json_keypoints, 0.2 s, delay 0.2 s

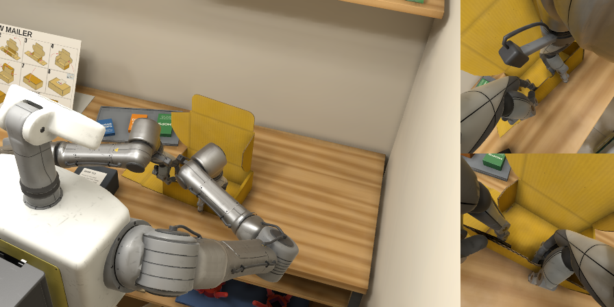R 613 -37 817, -34 9 -94, 94 -4 -34, 13, tips 15 31 135, 23 60 132, 6 61 130, -11 62 129. L 553 74 883, -30 4 -95, -94 14 30, 0, tips 27 -85 102, 30 -124 129, 6 -44 71, -11 -41 63. Base. Camera -461 -586 2111, 68 30 -67, 45 -89 6
{"right": {"points": [653.6, -48.3, 929.1, 597.4, -36.4, 822.5, 628.4, -37.8, 811.1], "thumb": [15.3, 31.3, 134.6], "index": [23.4, 60.0, 131.7], "middle": [6.1, 60.9, 130.3], "ring": [-10.9, 61.6, 129.3]}, "left": {"points": [589.1, 69.0, 997.0, 543.9, 75.3, 885.6, 562.8, 72.5, 879.6], "thumb": [27.2, -85.4, 101.8], "index": [30.4, -123.5, 129.0], "middle": [5.7, -43.8, 70.7], "ring": [-10.5, -40.6, 63.4]}, "base": [0.0, 0.0, 0.000]}

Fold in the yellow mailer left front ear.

{"right": {"points": [652.5, -50.2, 915.2, 590.0, -37.2, 811.5, 628.4, -39.0, 796.4], "thumb": [15.9, 32.9, 134.5], "index": [24.3, 69.4, 134.8], "middle": [6.9, 70.5, 135.3], "ring": [-11.0, 66.1, 131.5]}, "left": {"points": [598.9, 72.4, 995.3, 553.3, 79.3, 884.1, 572.1, 76.4, 878.0], "thumb": [27.4, -85.2, 102.6], "index": [32.3, -116.5, 131.9], "middle": [5.8, -43.5, 69.3], "ring": [-10.4, -41.0, 64.0]}}
